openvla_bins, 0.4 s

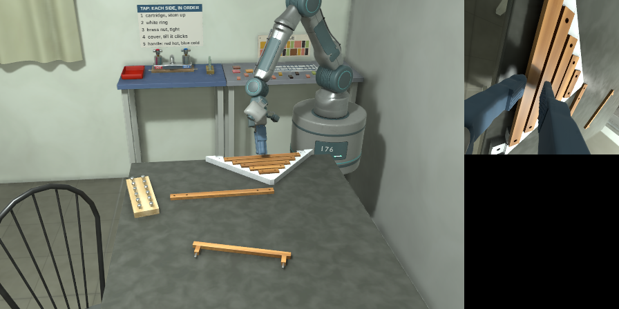R 117 -11 1707, 8 99 -8, 13 -9 -99, 26. Base. Camera 1584, 0 -89 -46

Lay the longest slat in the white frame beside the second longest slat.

104 128 83 142 129 130 73 128 128 128
